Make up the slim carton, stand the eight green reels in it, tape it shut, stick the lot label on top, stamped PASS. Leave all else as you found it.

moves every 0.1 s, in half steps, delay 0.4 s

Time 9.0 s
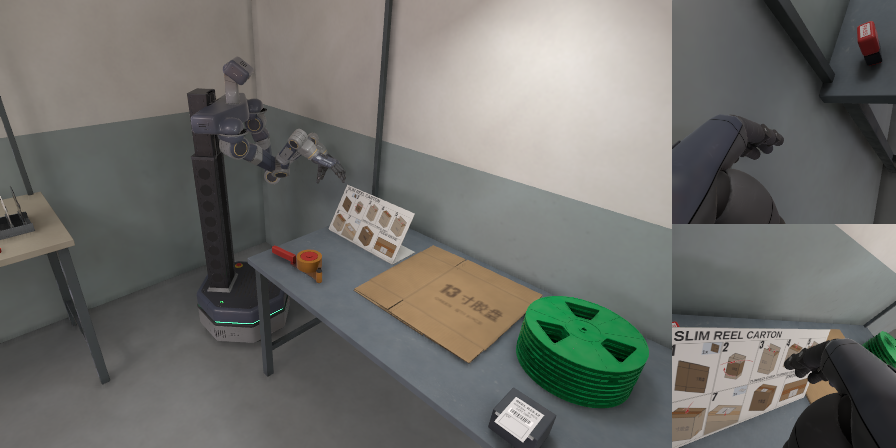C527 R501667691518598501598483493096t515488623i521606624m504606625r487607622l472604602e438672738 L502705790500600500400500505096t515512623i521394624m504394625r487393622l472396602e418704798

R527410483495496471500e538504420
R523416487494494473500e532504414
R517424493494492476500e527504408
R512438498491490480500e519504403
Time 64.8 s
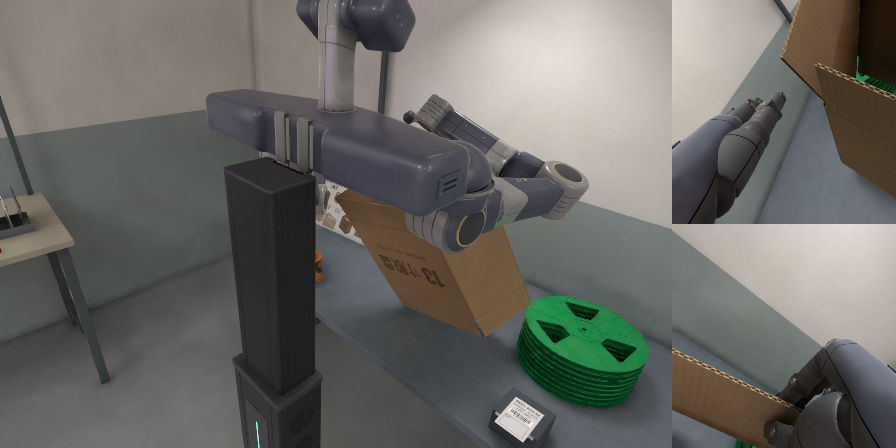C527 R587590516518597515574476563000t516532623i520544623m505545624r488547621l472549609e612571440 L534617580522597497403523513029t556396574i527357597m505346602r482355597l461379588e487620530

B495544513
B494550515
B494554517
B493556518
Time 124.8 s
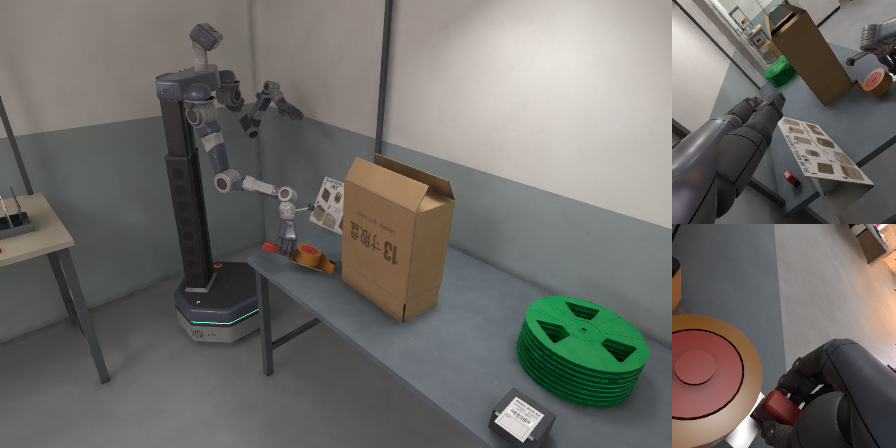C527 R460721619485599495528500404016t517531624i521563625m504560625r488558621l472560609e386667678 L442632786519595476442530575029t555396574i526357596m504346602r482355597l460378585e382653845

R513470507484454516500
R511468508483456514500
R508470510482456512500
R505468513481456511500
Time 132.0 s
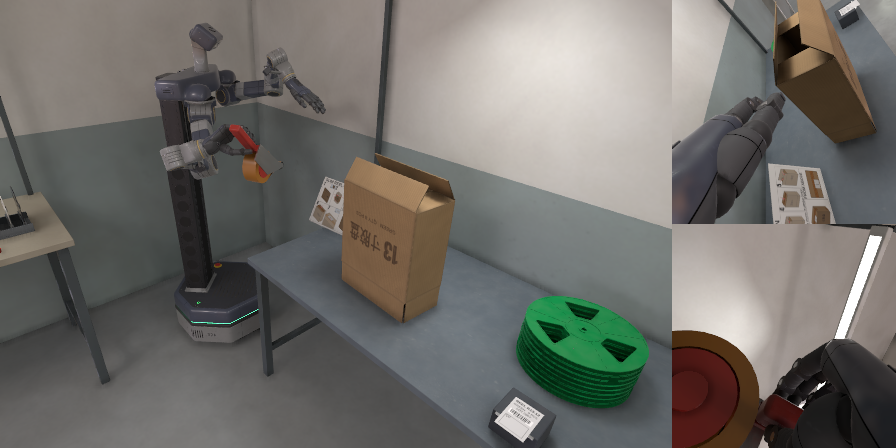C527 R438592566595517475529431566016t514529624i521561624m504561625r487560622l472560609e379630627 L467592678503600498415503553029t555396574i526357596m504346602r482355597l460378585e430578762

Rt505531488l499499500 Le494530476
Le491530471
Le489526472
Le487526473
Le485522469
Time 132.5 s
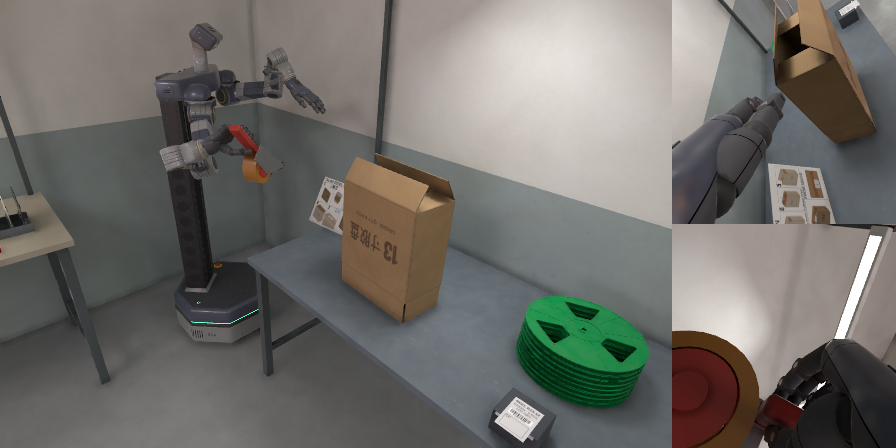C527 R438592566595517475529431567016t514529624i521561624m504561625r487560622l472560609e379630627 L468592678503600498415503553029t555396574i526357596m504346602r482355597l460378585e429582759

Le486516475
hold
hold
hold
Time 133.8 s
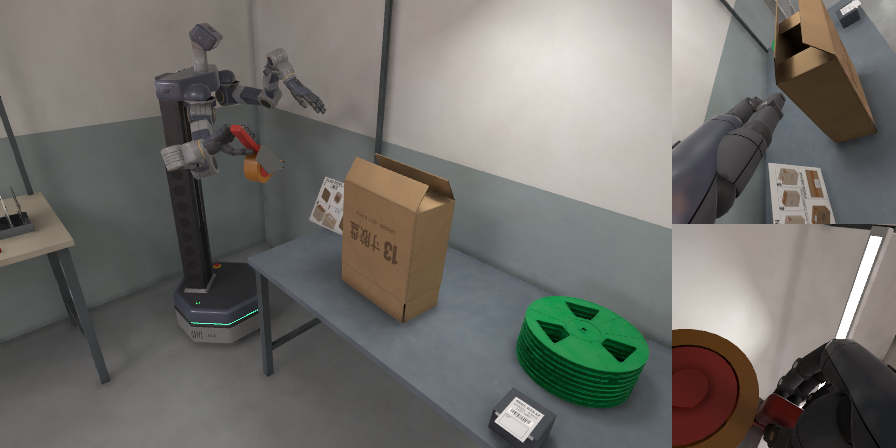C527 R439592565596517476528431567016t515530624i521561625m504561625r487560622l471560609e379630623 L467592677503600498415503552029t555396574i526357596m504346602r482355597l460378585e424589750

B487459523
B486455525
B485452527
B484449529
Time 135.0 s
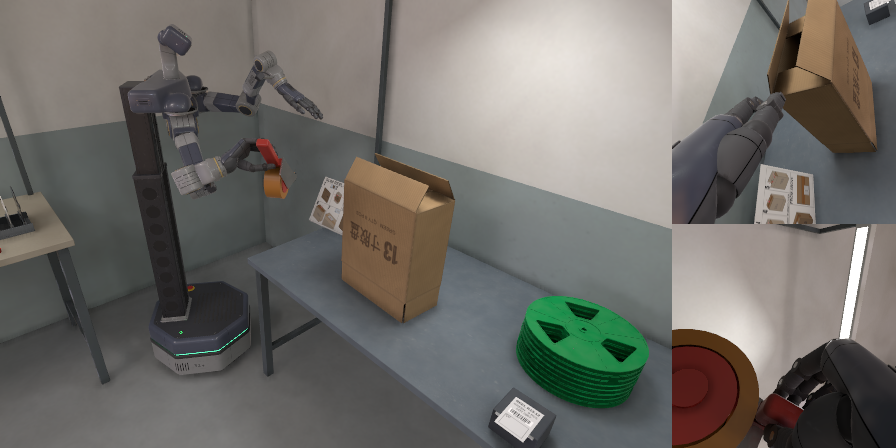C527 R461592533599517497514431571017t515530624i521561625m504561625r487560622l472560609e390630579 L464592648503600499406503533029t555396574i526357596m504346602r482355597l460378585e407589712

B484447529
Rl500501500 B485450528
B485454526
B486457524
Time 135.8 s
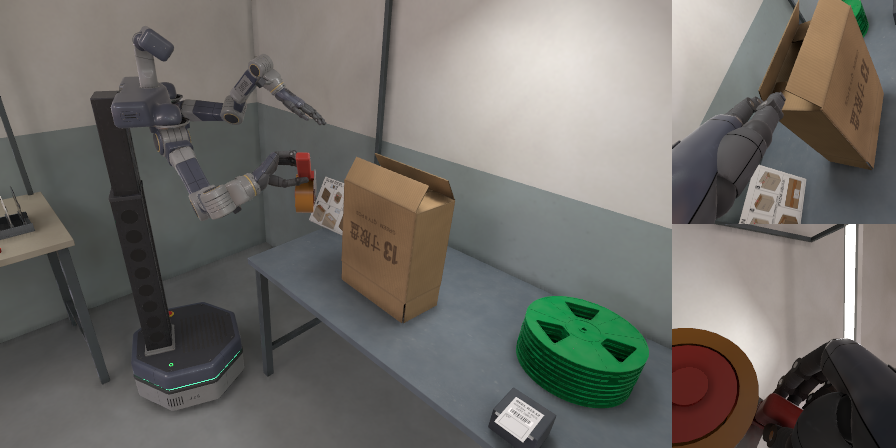C527 R485592509597517515500431573017t515530624i521561625m504561625r487560622l472560609e406630542 L467592623503600499401503515029t555396574i526357596m504346602r482355597l460378585e399589677

R496494505 B494481511
B495486508
B497492504
B499497502
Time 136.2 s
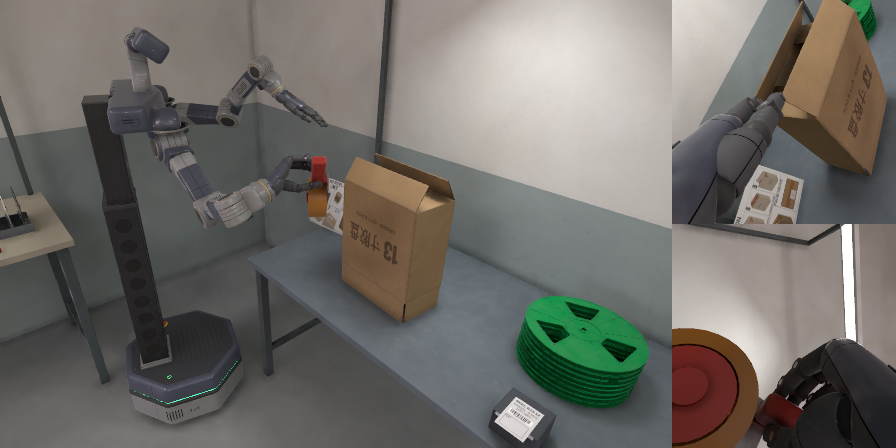C527 R493592503596516521496431572017t515529624i521561625m504561625r487560622l472559610e413631531 L469592616503600500400503509029t555396574i526357596m504346602r482355597l460378585e398590665

B500496502
B500491505
B499485508
B498479511
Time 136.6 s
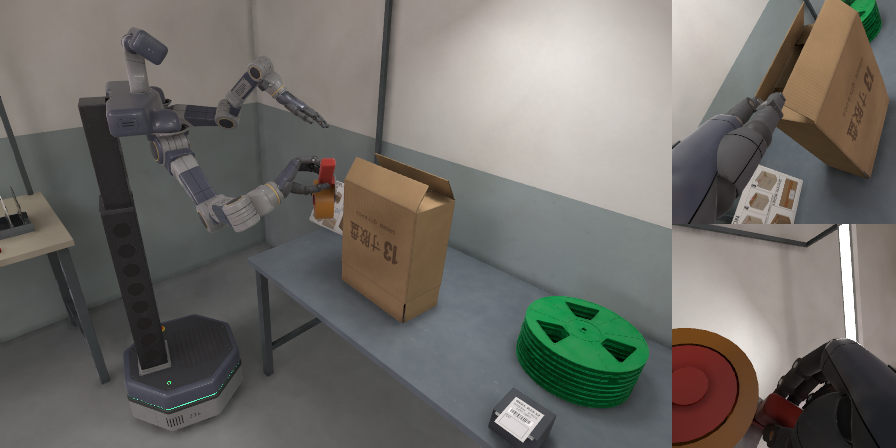C527 R497592500596516524494431572017t515529624i521561625m504561625r487560622l473559610e416631526 L470592612503600500400503506029t555396574i526357596m504346602r482355597l460378585e398590660

B498473514
B498469517
B497464519
B497460521
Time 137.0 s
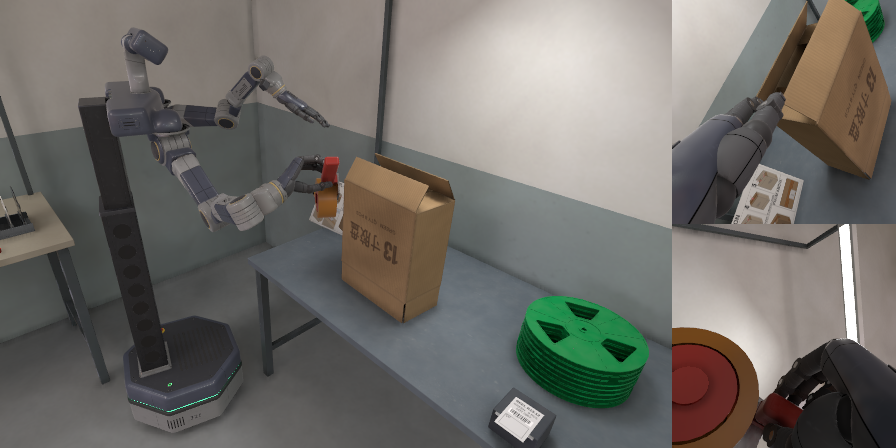C527 R501592500595516526492431572017t515530624i521561625m504561625r487560621l473559610e421630522 L472592612503600499400503504029t555396574i526357596m504346602r482355597l460378585e399589655

B497456523
B498453525
B497450527
B497447529
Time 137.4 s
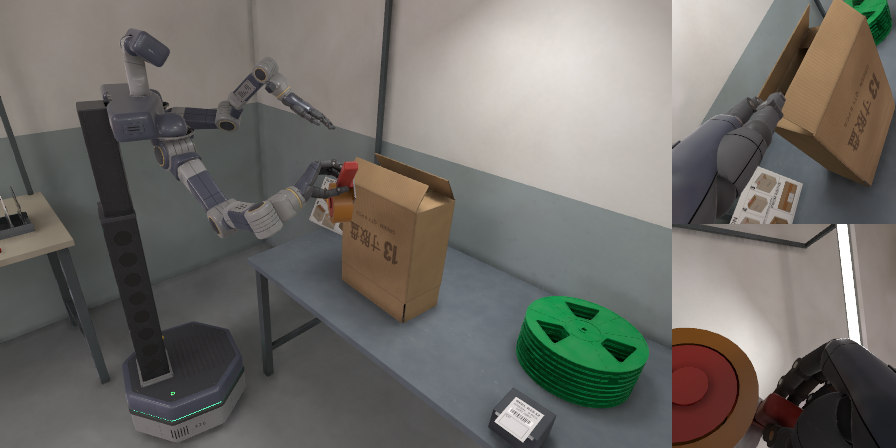C527 R511592496594516530489431571017t515530624i521561625m504561625r487560621l473559610e428630516 L476592606503600500400503500029t555396574i526357596m504346602r482355597l460378585e401589648

B497445530
B497444530
B497443530
B497443530
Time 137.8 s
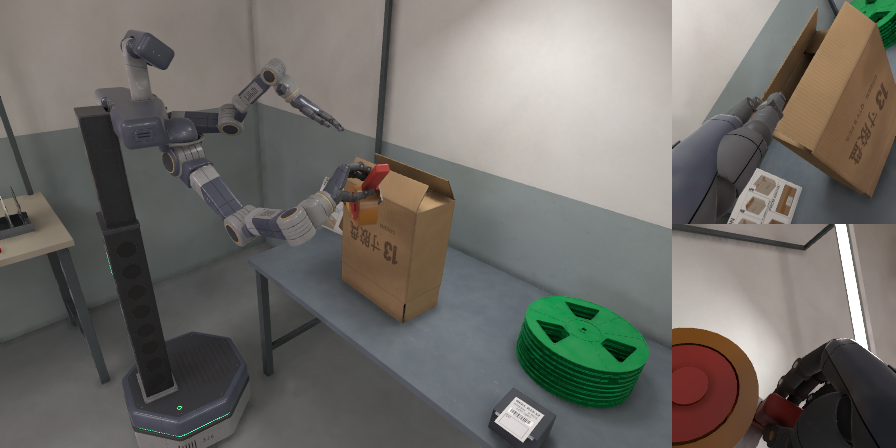C527 R530592491591516538483431570017t515530624i521561625m504561625r487560621l473559610e449630502 L486592597503600500400503491029t555396574i526357596m504346602r482355597l460378585e409589631

B497443530
B496444530
B497445529
B497448528
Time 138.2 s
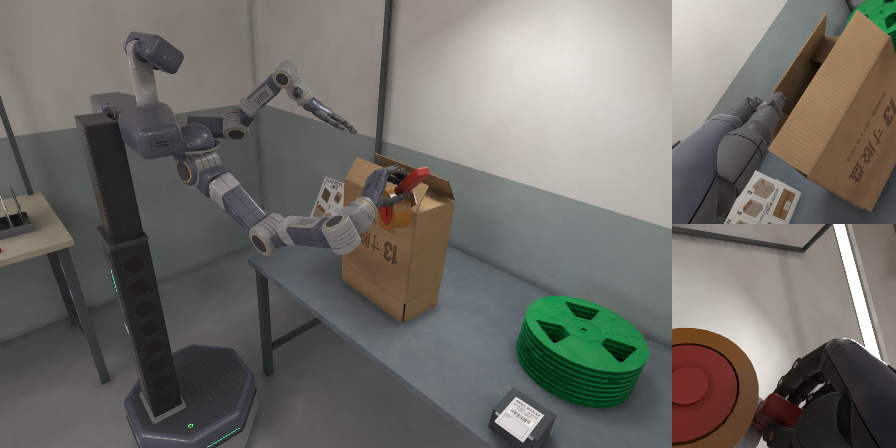C527 R549592488588516545477431569017t515530624i521561625m504561625r487560621l473559610e464630494 L496592590503600500402503483029t555396574i526357596m504346602r482355597l460378585e415589619

B497451527
B497454525
R492494502 B497457523
B497461521
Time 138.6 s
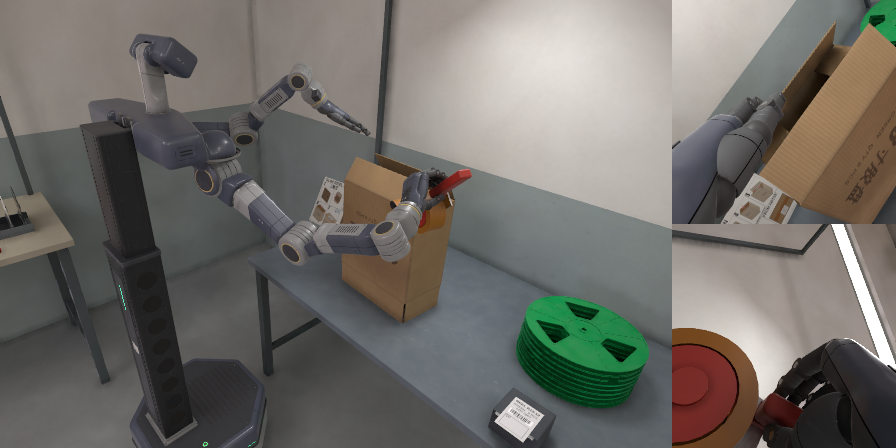C527 R572592485583516554470431566017t515530624i521561625m504561625r487560621l473559610e490630482 L509592582503600501404503473029t555396574i526357596m504346602r482355597l460378585e427589601

B498465518
B498470516
B498475513
B499481510
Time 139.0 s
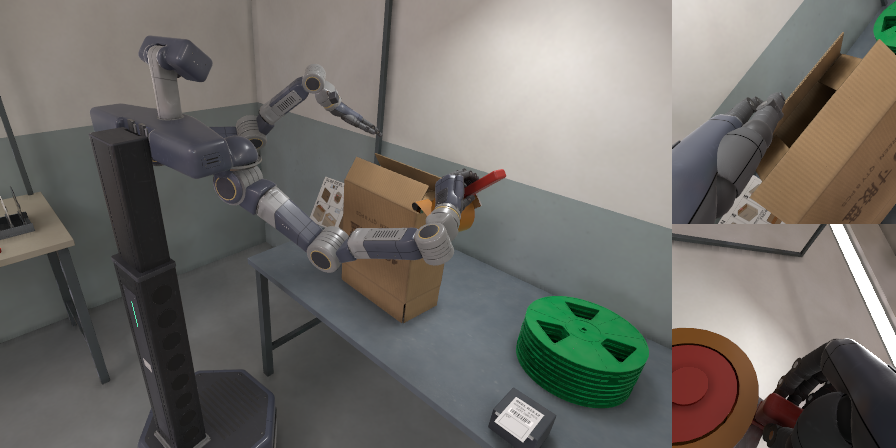C527 R589592486578516560465431564017t515530624i521561625m504561625r487560621l473559610e506631476 L519592578503600501406503466029t555396574i526357596m504346602r482355597l460378585e435590591

B499487507
B499492505
B501497502
B510498500
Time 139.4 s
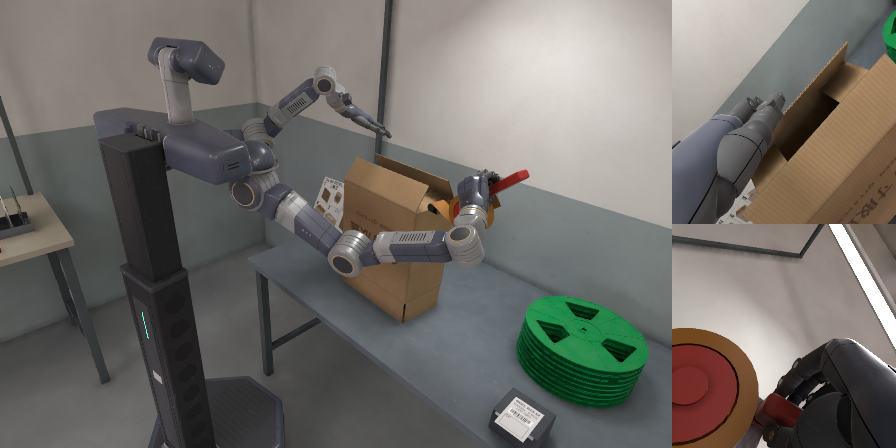C527 R600592486575516564463431562017t515530624i521561625m504561625r487560621l473559610e516631473 L526592575503600501408503462029t555396574i526357596m504346602r482355597l460378585e440590585

B523496499
B535493500
B541491500
B541491500
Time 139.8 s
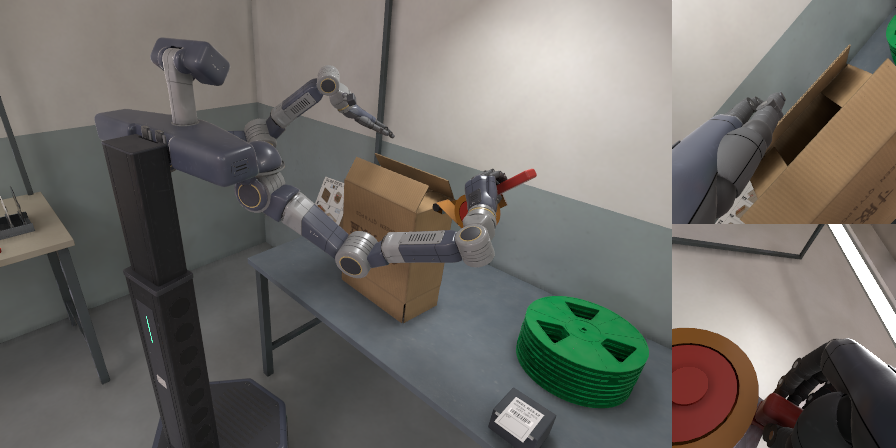C527 R602592487575516565462431561017t515530624i521561625m504561625r487560621l473559610e519631474 L527592575503600501408504461029t555396574i526357596m504346602r482355597l460378585e442590585

B535492500
B524495500
L480488488502500499500 B510498500
L480490488
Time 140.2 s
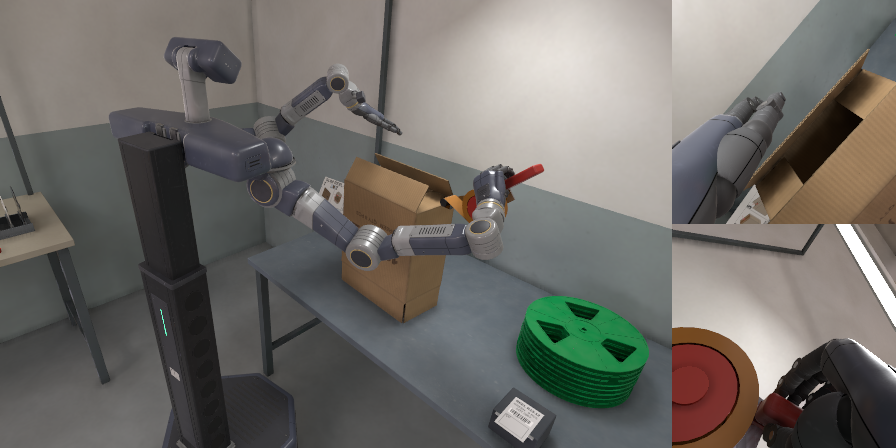C527 R614592498575516564462431562017t515530624i521561625m504561625r487560621l473559610e532630485 L539592586503600501408503461029t555396574i526357596m504346602r482355597l460378585e455589596

hold
hold
hold
hold
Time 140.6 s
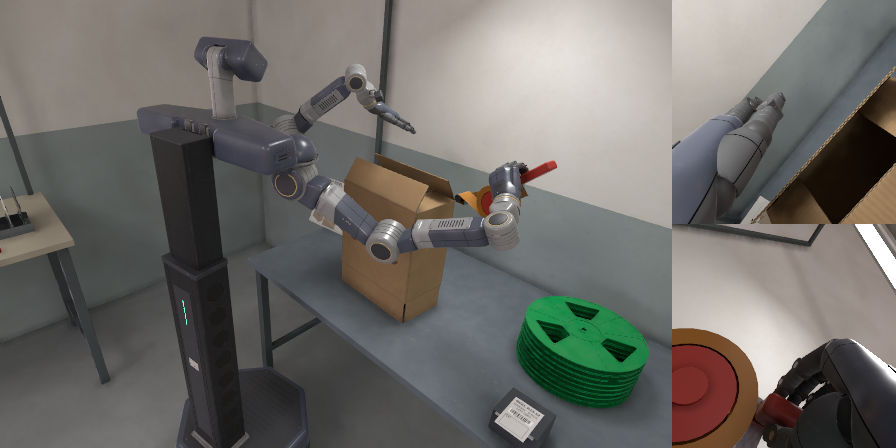C527 R621592504575516564462431562017t515530624i521561625m504561625r487560621l473559610e537631489 L546592592502600501408503460029t555396574i526357596m504346602r482355597l460378585e460589600

hold
hold
hold
hold
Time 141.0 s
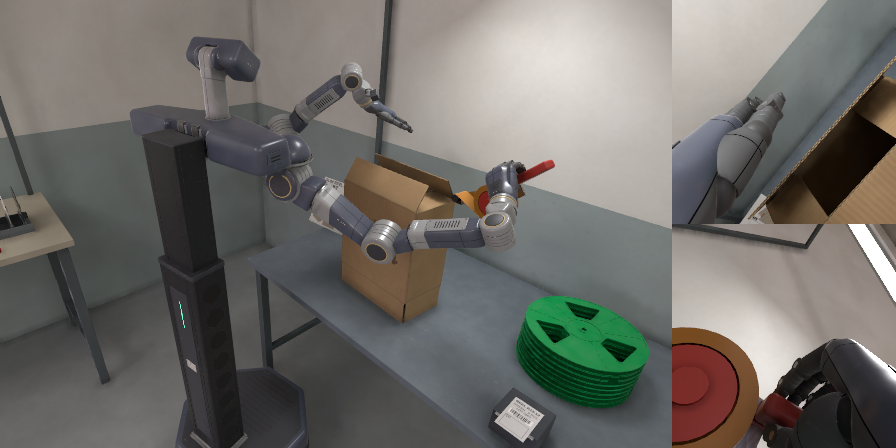C527 R620592503575516565462431561017t515530624i521561625m504561625r487560621l473559610e537630489 L545592590503600502408503461029t555396574i526357596m504346602r482355597l460378585e460589599

R496510500 L494514501
R497530504 L494536506
R498558508r501493497 L491564512
R495578507 L489580513500498500500
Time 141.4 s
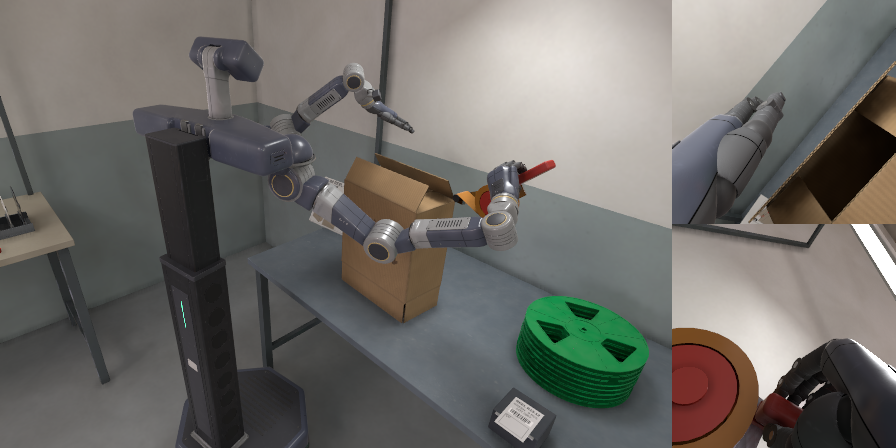C527 R620592503575516565462431561017t515530624i521561625m504561625r487560621l473559610e537630489 L545592591503600502408503461029t555396574i526357596m504346602r482355597l460378585e460589600

R494588506 L489568509
R493584504 L490542503
R494562501 L491518500
R496536500
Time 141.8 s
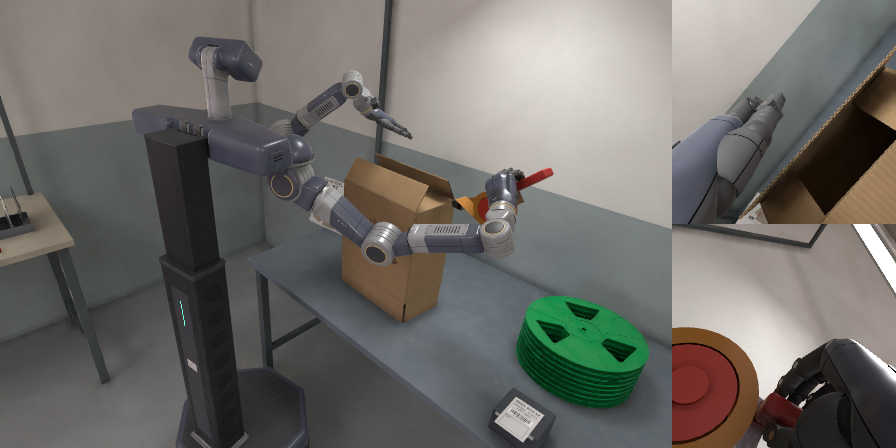C527 R621599503575516564462431562017t515530624i521561625m504561625r487559621l473559610e535634490 L545600592503600502408503461029t555396574i526357596m504346602r482355597l460378585e459596603

R496514500 L496498500
hold
hold
hold
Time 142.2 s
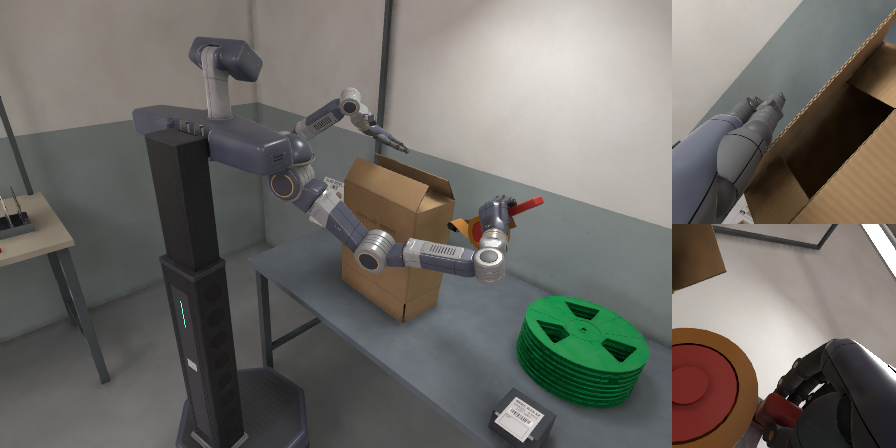C527 R620618505575516565462431561017t515530624i521561625m504561625r488559621l473559610e531641492 L544611593503600502409503460029t555396574i526357596m504346602r482355597l460378585e458605606

hold
hold
R496494502
hold
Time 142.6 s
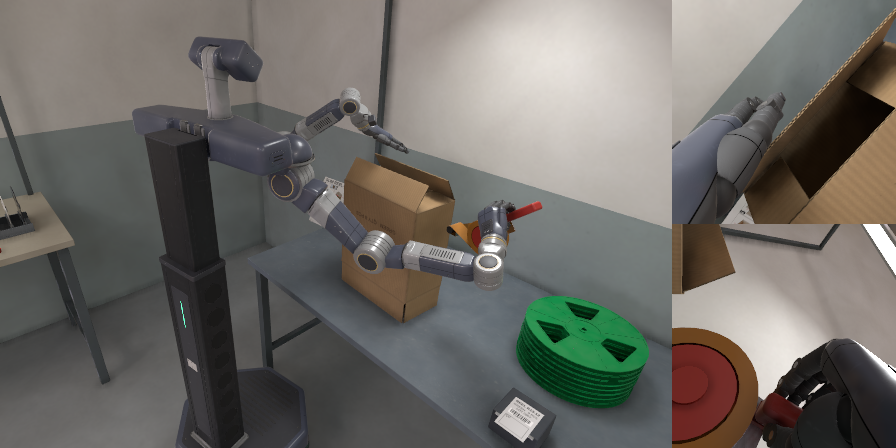C527 R620620505575516565462431561017t516530624i521561625m504561625r488559621l473559610e531641492 L544611593503600502409503460029t555396574i526357596m504346602r482355597l460378585e458605606

hold
hold
hold
hold
hold
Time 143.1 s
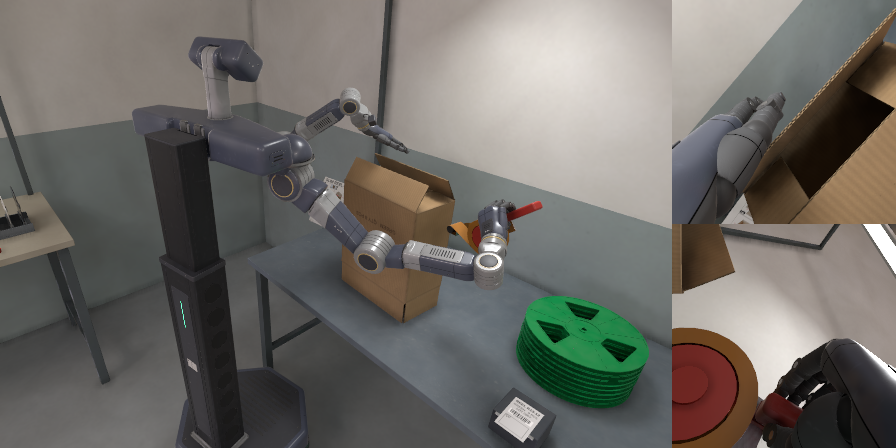C527 R621620505575516564462431562017t515530624i521561625m504561625r488559621l473559610e531641492 L544611593503600502409503460029t555396574i526357596m504346602r482355597l460378585e458605606

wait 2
L491508496
L487518493
L482530487498500501500
L476538481
L471542480
L472540481502500499500
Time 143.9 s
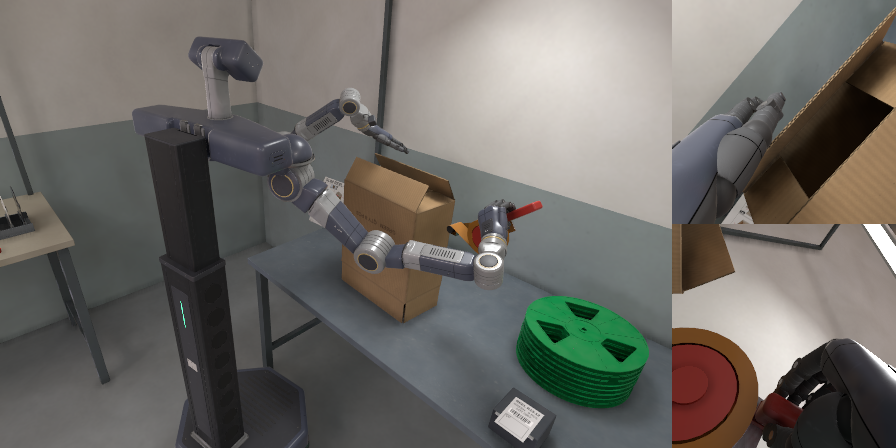C527 R621620505575516564462431562017t516530624i521561625m504561625r488559621l473559610e531641492 L543611593503600501409503460029t555396574i526357596m504346602r482355597l460378585e458606606

L479540487503500494500e483538511
L490540494507500487500i500503504
L503540505509500479500
L510540510511500474500i501504505
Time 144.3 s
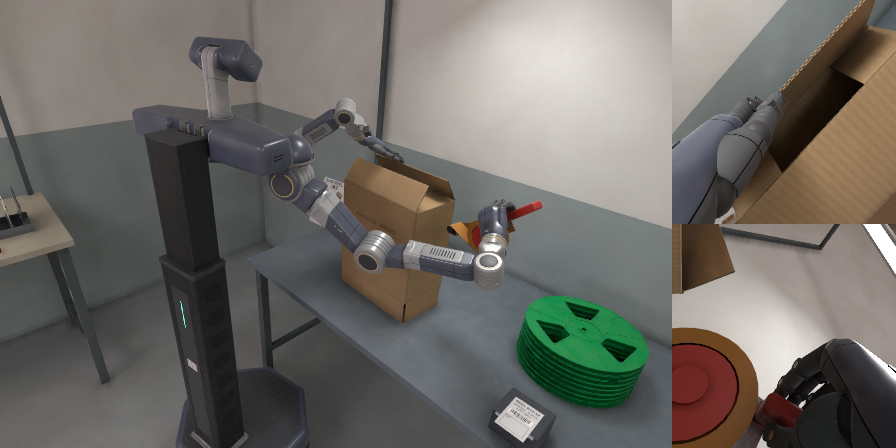C527 R621620505575516565462431562017t516530624i521561625m504561625r488559621l473559610e531641492 L539620589503600501409503460030t555396574i526355595m504346602r482355597l460378585e455616607

L513544511512500473500t499500501i501502503
L510548510513500474500i501502503
L504552507510500481500
L498558501508500489500i500503504
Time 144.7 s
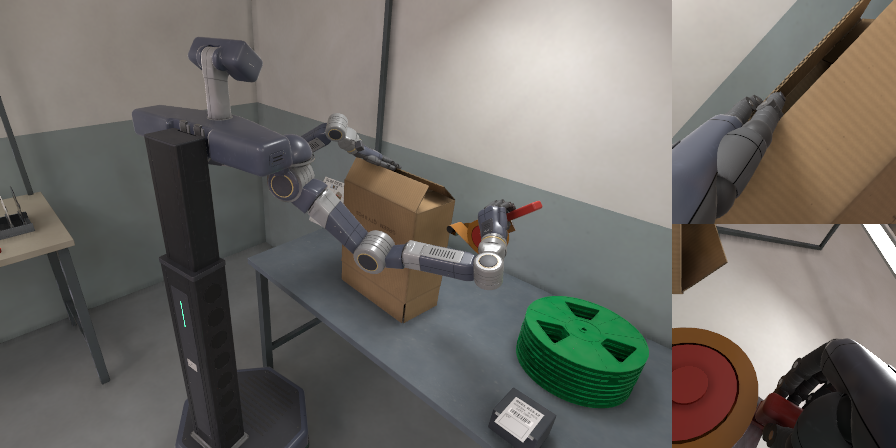C527 R620620505575516565462431561017t515530624i521561625m504561625r488559621l473559610e531641492 L539628589517598507410518460030t555396573i526355595m504346602r482355597l460378585e449627611

Rt503530489r501494497 L492564498506500494500i499503504
L489566497504502498500t501502503
L492558498503500501500i499504504
L494552501i498504504
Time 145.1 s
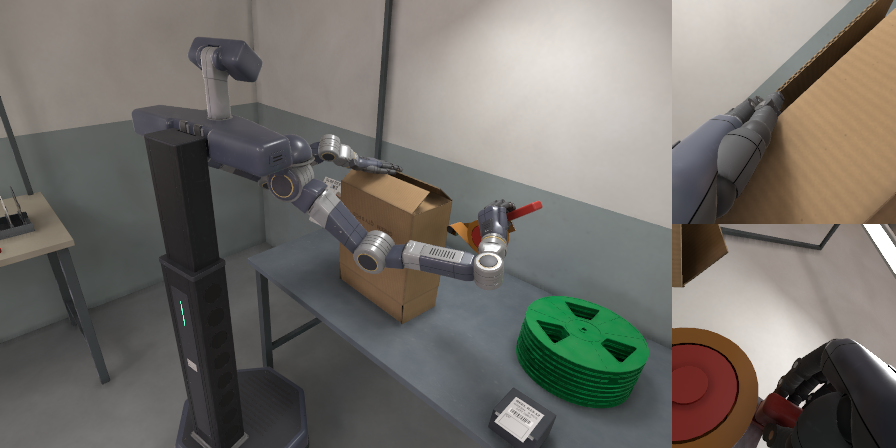C527 R620620505575516565462431561017t516530624i521561625m504561625r488559621l473559610e531641492 L542636591535592514416538462029t554395573i528355595m504346602r482355597l460378585e442637612

Ri499487496r500495498 L496542500500500504500t502503504r500500501e491508500
R496496500 L496534502t502503504i498505506r500501502l500501501
L496528502499500507500t503503504m500502502
Li498506507m500503503r500501501l500501502
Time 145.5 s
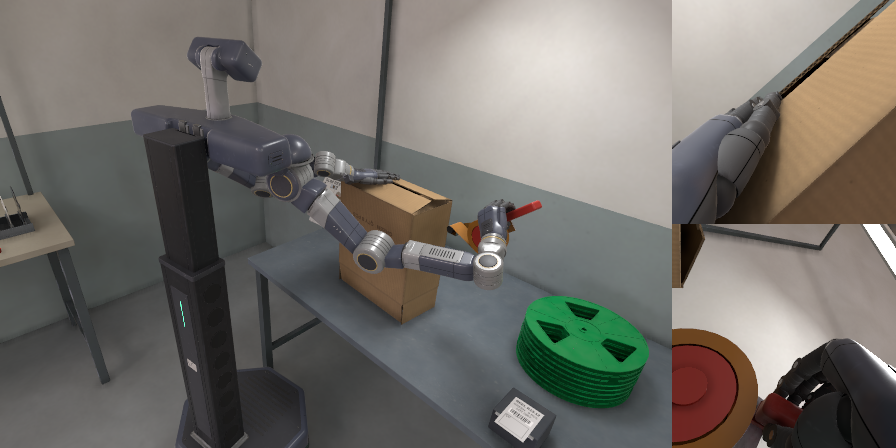C527 R620620505575516565462431561017t515530624i521561625m504561625r488559621l473559610e531641492 L541644590541590517418544464029t553395573i528355595m504346601r482355597l460376583e437643611

Lt503503502i498507508m500503504
L495524503t503503502r500502502l500502503
Li499508509m501504505r500503504l500504505
Lt503502501i498508509m501503504r500504504
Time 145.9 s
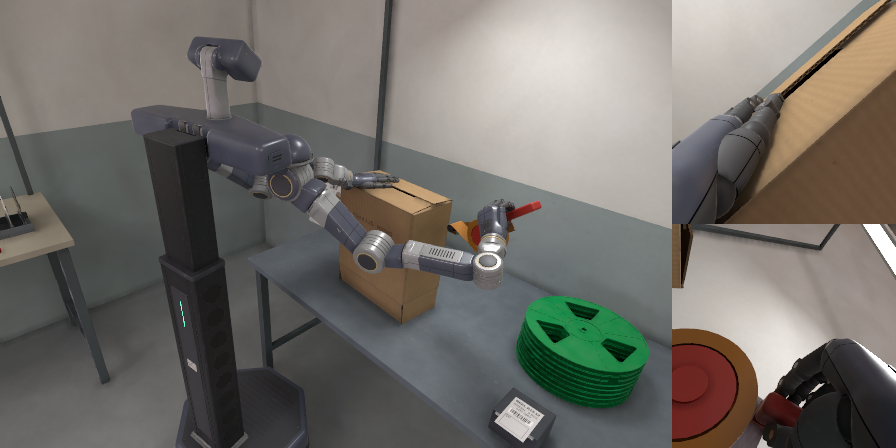C527 R620620505575516565462431561016t515530624i521562625m504561625r488560621l473559610e531641492 L541646589543589518419546464031t554396575i527354594m504345600r482353595l460375582e436644612

Lt502501501i498508509r500504504l500504505
Lt503501501i498508508m500503503
Lt502501501m500502502r500503504
Lt503502501i498507507r500504504
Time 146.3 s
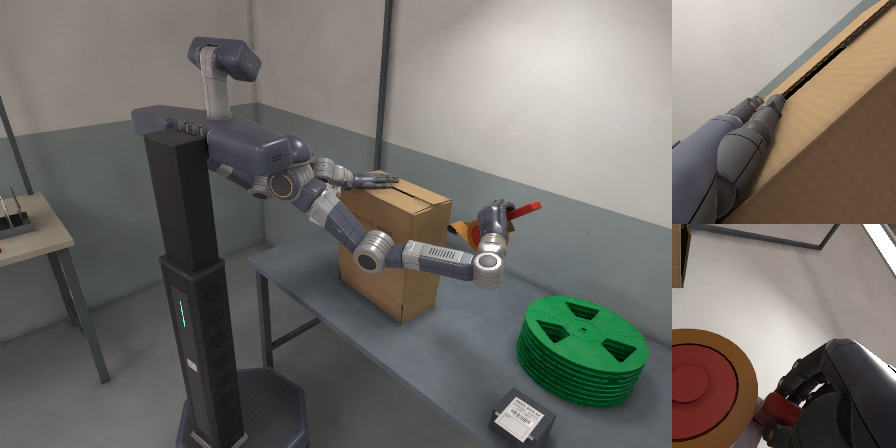C527 R620620505575516565462431561016t515530624i521562625m504561625r488560621l473559610e531641492 L541646590543589518419546465032t554397575i527355595m504345600r482353595l460376583e436644612

Lt503502501m500504503r501503504
R490500503501498502500
R481504506505496504500 Lt503501500m500504504
R471508509508494507500 Lm500504505
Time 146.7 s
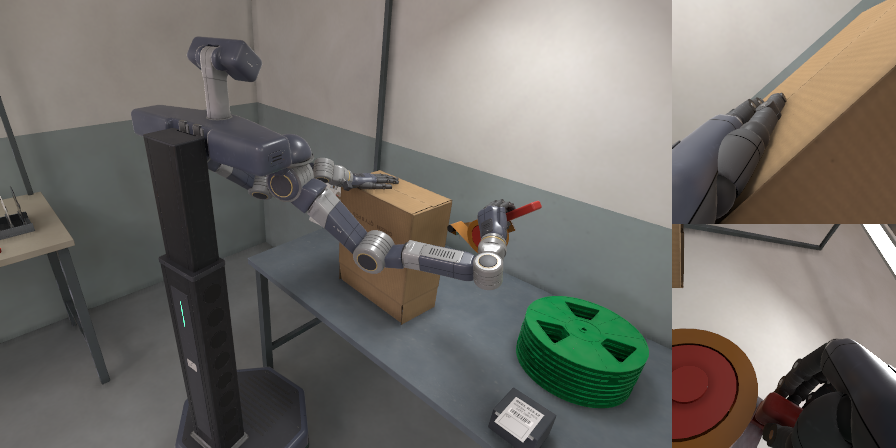C527 R620620505575516564462431561016t515530624i521562625m504561625r488560621l473559610e531641492 L541646589542589518418546465030t556396575i527357597m504346601r482355597l460378586e436644612

R467510514510494510500 Lt502501500r500503503
R467506518514496513500 Li497506507l501502502
R472502520517498514500 Lm501503504
R478500519518498515500
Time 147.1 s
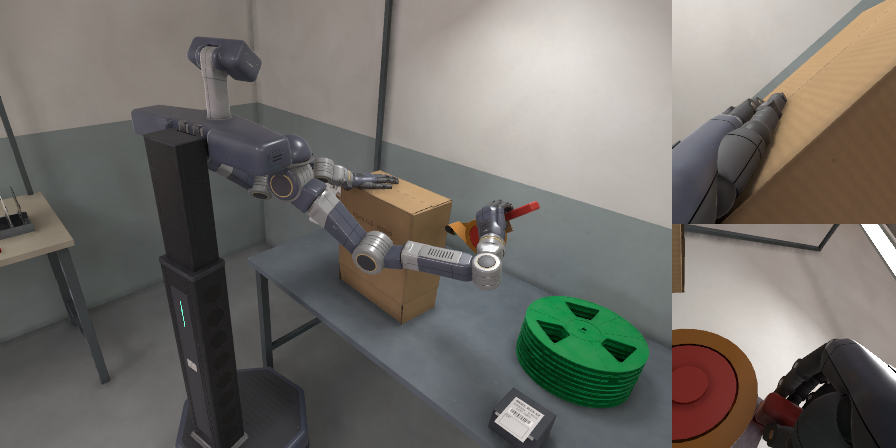C527 R618620506573517566462430560017t515530624i521562625m504561625r488560621l473559610e531642493 L541646590542589518418546465030t556397575i527357597m504347601r483355598l460378586e436644612

R484498516517498514500 Lt501501501i497505505l500502501
R488496511512500509500 Ll500501501
R490498508507500505500 Lm500503503l500501500
R494498506 Lt501501501i497506506l500502501
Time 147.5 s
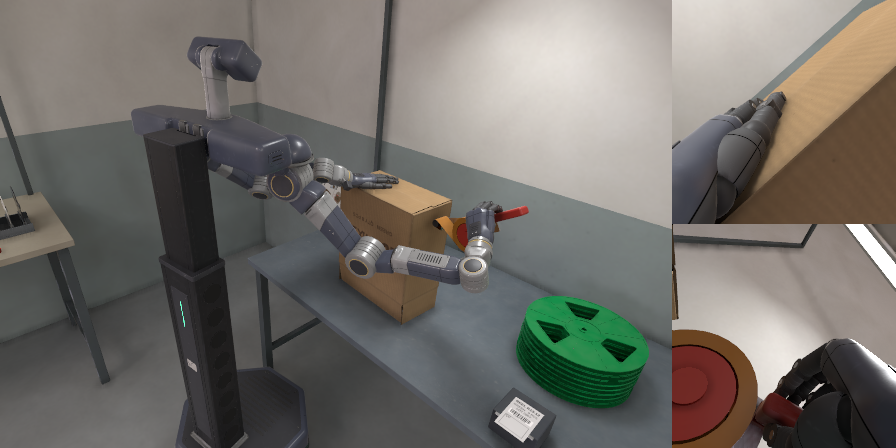C527 R611622510570516570468420551017t515530624i521561625m504561625r488560621l473559610e525650499 L541646590542589518418546465029t556396574i527357598m505347602r483355598l461378587e436644612

Rt507531488i500490496r501494498l500497499 Ll500501501
Lt500501502l500500501
Rt508531488 Ll500499500
Rl500496499 Li498505505l500501501
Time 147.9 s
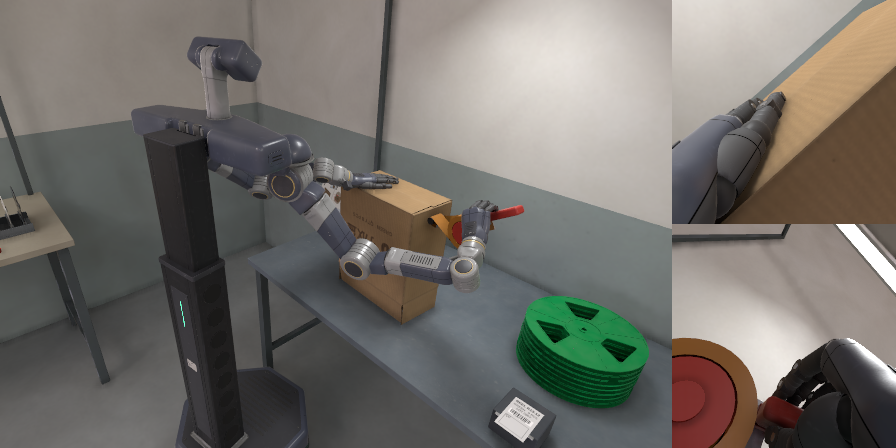C527 R610622512569515571472415545017t512529625i520559625m504561625r488561621l472561610e523653501 L541646590543589518418546465029t556396574i527357597m504346602r482355597l460378586e436644612

R494496506 Ll500501501
R493492508 Lm501504504
R493484508t509532488m500497499r500494498
R494476506e500500496
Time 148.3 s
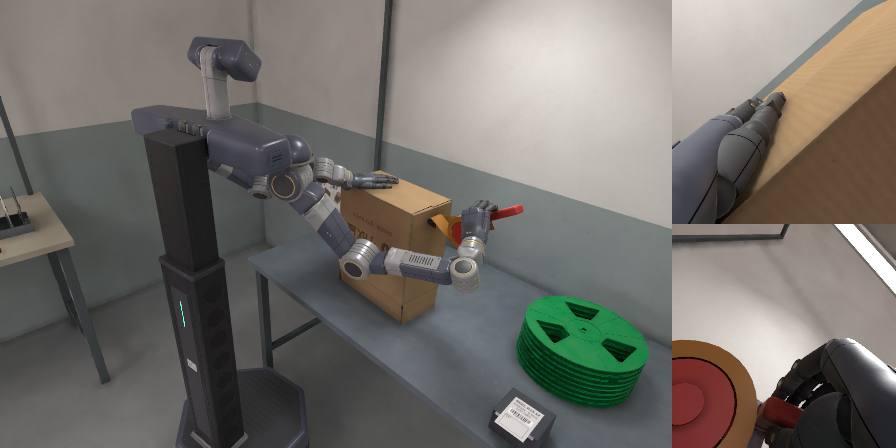C527 R610622512569515571472415545017t513528625i521559625m504561625r488561621l472562610e523653501 L541646589543589517418546465029t556396574i526357597m504346602r482355597l460377585e436644612

R496470505
R495468503t510533487l499495499 Lr501503503
R496474505i499492497 Lt500501501m501504505
R494482506500500500500t511533487
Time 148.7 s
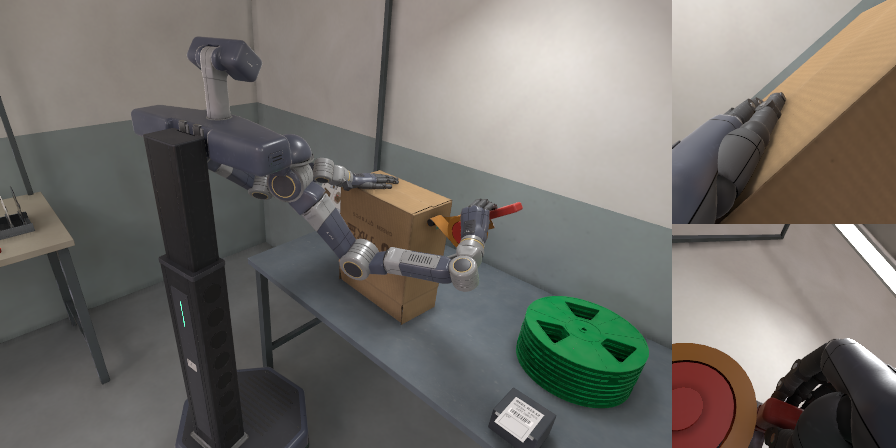C527 R609621512569515571472415545017t512528625i521558624m504561625r488562622l473562610e523653502 L541646589542589518419546465029t556396575i526357597m504347601r482355597l460378586e436644612

R491478509495500496500 Ll500500501
R487466514488498491500l499496499 Lt500501501
R480450522480498484500 Lt501501501r501503504
R475440530474500478500t512533487 Ll501502502
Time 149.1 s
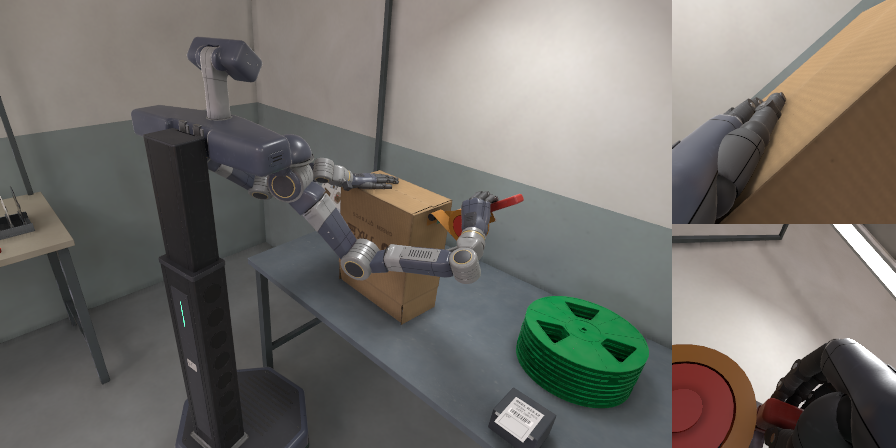C527 R609616513569515571472415546017t512528625i521558624m504561625r488562622l472562610e524652501 L541647589542589518418546465029t555396574i527357597m504346602r482355597l460378586e436644612

R471440534471500477500 Ll501503503
R468446538470500475500 Lt500501501l501502502
R467454539470498475500 Ll500500499
R465460540470498475500
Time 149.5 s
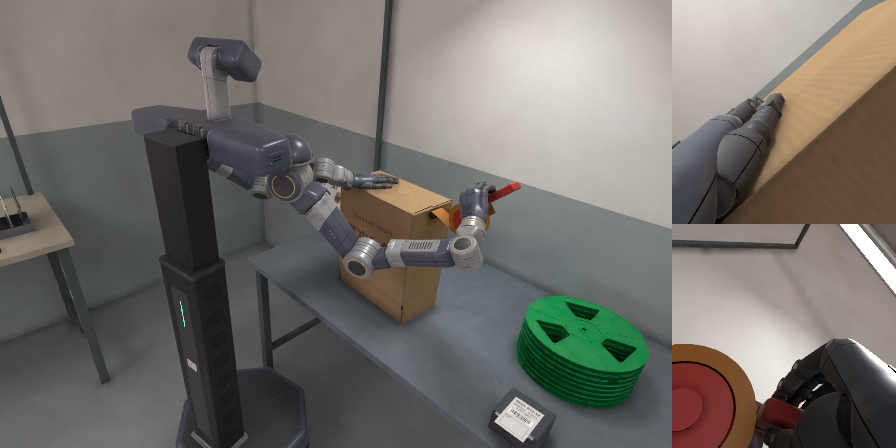C527 R606608516571518569464426556017t513528625i521558624m504561625r488562622l472562610e526650500 L541646590542589518418546465029t555396574i527357597m504346602r482355597l460377586e436644612

R463464541470500475500 Lt500500501r500503503l499499499
R464466543470500475500 Li498504505l499500500
R463472545470500475500 Lt499500501
R462478546470500475500t511533487 Lt496499500m501505505
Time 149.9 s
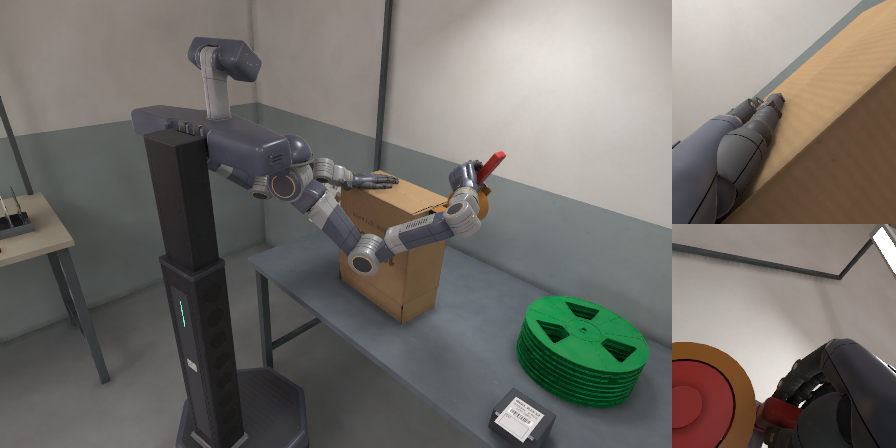C527 R600597524574520564451450572017t514528625i521559624m504561625r488561622l472562610e529646500 L541646590542589518418546465029t554396574i527357597m505346602r483355598l461378586e436644612

R460480547470500475500i500490496e507490496 Lt497500500i499504505
R458480548470498475500t510532487l498497499 Lt497499501i499504504l501500500
R458484548470498475500 Lt499500501
R456486549470500475500
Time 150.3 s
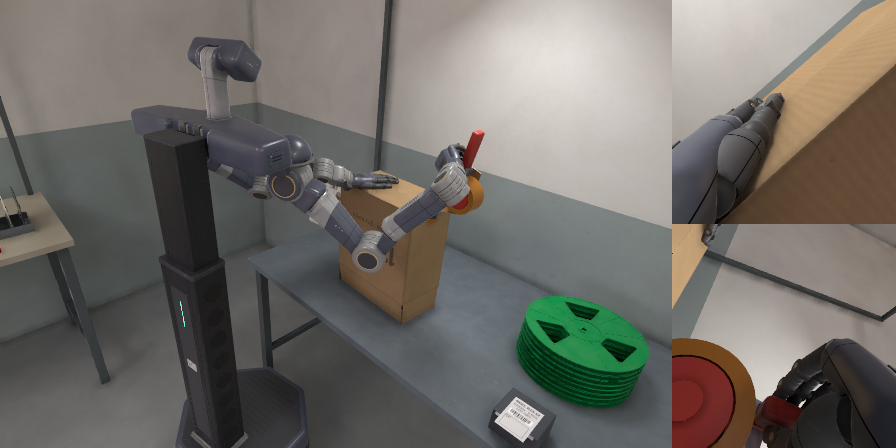C527 R593591533578520559445480581017t515529625i521560625m504561625r488561622l473561609e531644500 L541647589542589518419546465029t554396574i526356597m504346602r482355597l460377585e436644612

R457488551471500477500 Li499504504
R459492550472500479500 Lt500501501r501503504
R461494545475500480500 Lt499501501
R465496540479500482500t506531488m500496499l500497500 Lt499500501i499504503
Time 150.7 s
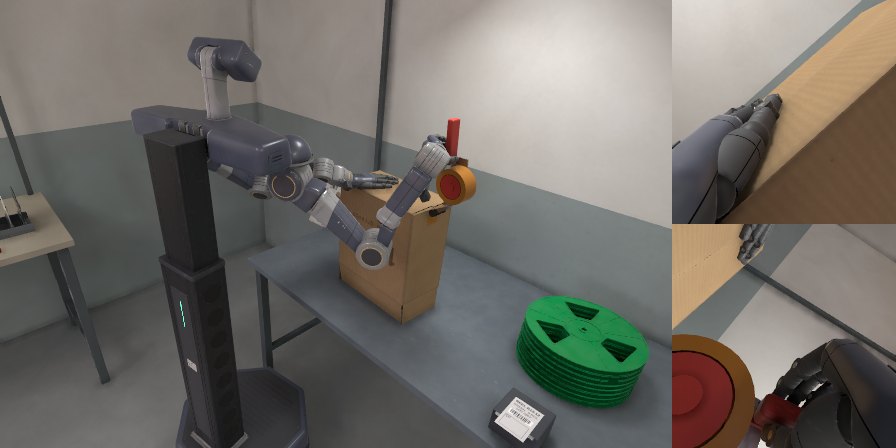C527 R585588543582518554443512582017t517529625i522560625m504561625r488561621l472561609e533641500 L541646589542589518419546465028t552395574i526357597m504347602r482355597l460377585e436644612

R469496535483500486500e507486487 Lt498500501i499504503
R471500534488500491500e503488480 Lt497499501i499503502m501504505r501504504
R472502532492500493500e502492492 Lt498500501i499503502
R471504534493498495500 Li499502501r501503503
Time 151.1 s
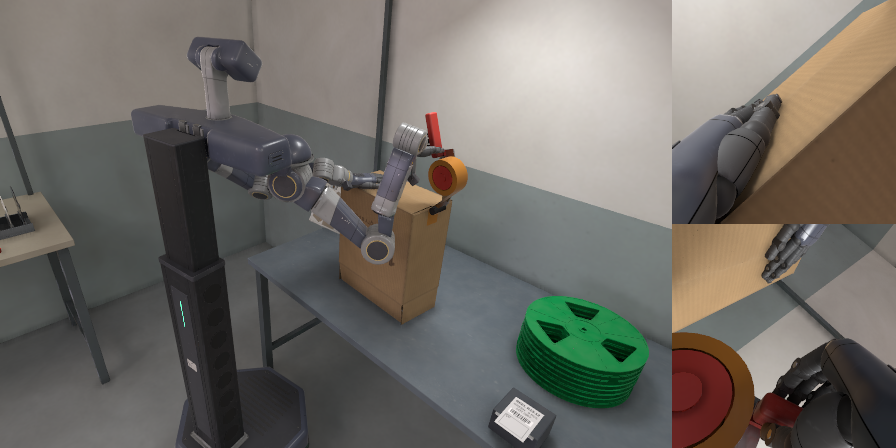C527 R577587553585515550448539576017t517529625i522561625m504562625r488561621l472560609e536638501 L541646589543589518419546465028t551395574i527357598m504347602r482355598l461377585e436644612

R470504537495498496500m500495498l500497499 Lt501501500i500501500m502504504r501503502
R468504538 Lt500501501i500500498
R468504538500500500500t507531487 Lt499500501i500500497
R467504539i499491497l500495499 Li500499497r501502503
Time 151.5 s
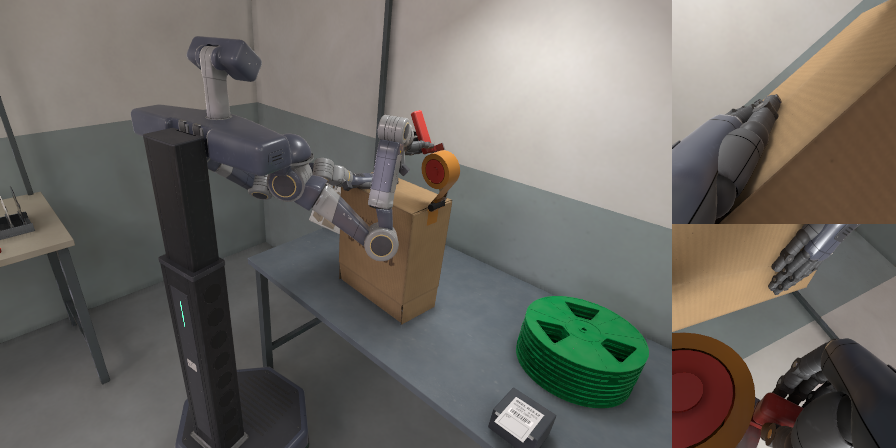C527 R571587560587513548453551572017t517529625i522561625m504562626r488561622l472561610e537635499 L541646589543589518419546465027t550394574i526357598m504347602r482355598l461377585e436644612

R467506539501500502500l501495499 Lt498500500i500499496r500502502l499501501
R468506538501500502500 Lt499500500i500498496m501505506r500503503
R471504534 L496514502i500502502m501506506r500504505
R475504530501500502500 L496504500498498508500t499500501i500503505l500501502
